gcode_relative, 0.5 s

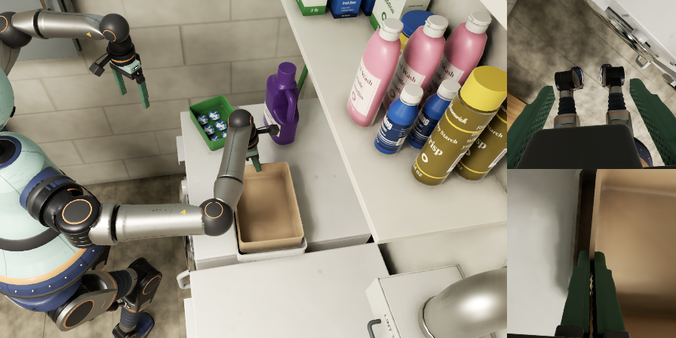R 536 -391 85, 18 -18 -97, -74 -68 -1, 2. L 410 -33 275, 0 0 -100, 0 -100 0, 80. Camera -97 -762 1093, 50 30 -81, 57 -82 4

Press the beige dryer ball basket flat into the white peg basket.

T1 G91 G1 X-0.4 Y-0.1 Z-20.8 A0.0 B0.0 C0.0 S0.2
